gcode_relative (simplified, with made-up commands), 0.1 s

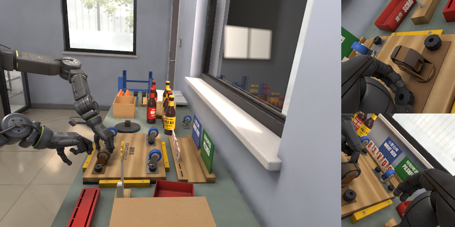R 502 -155 151, 32 19 -93, 81 46 37, 50, tips 13 8 104, 20 71 105, 5 71 105, -8 34 56, -18 33 50. L 543 44 61, 0 0 -100, -86 51 0, 26, tips 13 -20 105, 19 -59 106, 5 -60 105, -8 -34 55, -18 -33 50. Base. Camera 694 -810 519, 13 94 -31, 99 -11 6

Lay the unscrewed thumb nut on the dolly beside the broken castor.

T1 G91 G1 X0.0 Y0.0 Z0.0 A0.0 B0.0 C0.0 S50.2
T2 G91 G1 X0.0 Y0.0 Z0.0 A0.0 B0.0 C0.0 S18.8
T2 M100 (index) 0.0 2.2 0.0
T2 M100 (middle) 0.0 1.8 0.0
